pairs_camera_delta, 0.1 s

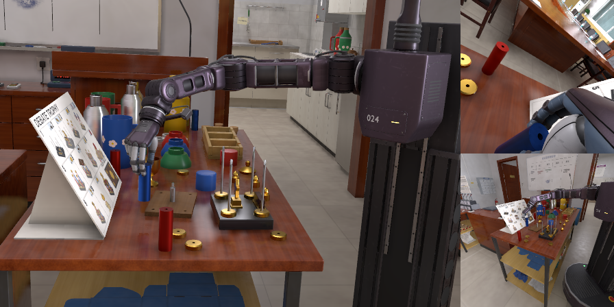R -206 38 1342, -5 97 24, -37 20 -91, 22, tips 13 21 104, 20 56 105, 5 56 105, -8 35 47, -19 35 42. Base. Camera 1245, 5 -97 -23

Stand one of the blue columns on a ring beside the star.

position x=+46 y=-30 z=-16 rotation rx=-0.1 ry=+0.1 rz=-0.5 grip=-14 thumb thumb_x=+1 thumb_y=+13 thumb_z=-3 index index_x=-1 index_y=-7 index_z=-2 middle middle_x=+0 middle_y=-6 middle_z=-2 ring ring_x=+0 ring_y=+0 ring_z=+0 little little_x=+0 little_y=+0 little_z=+0 | base forward=+0 left=+0 turn_left=+0.0
